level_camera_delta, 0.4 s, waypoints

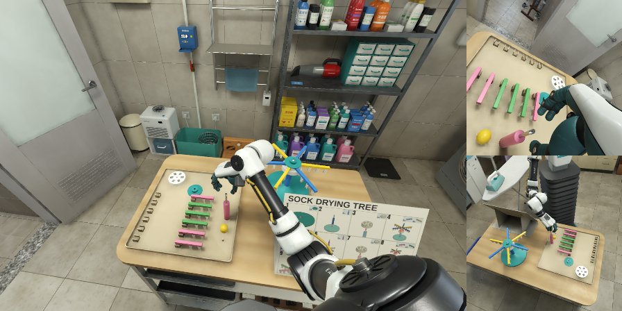R -28 591 473, 0 100 0, -92 0 39, 38, tips 15 20 124, 24 74 125, 6 74 125, -10 40 66, -22 39 60. Base. Head -30 42. Camera 790, 0 67 74, 100 0 0

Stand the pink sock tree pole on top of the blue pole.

R500586501500500500501t500499500l500500500 B500500500
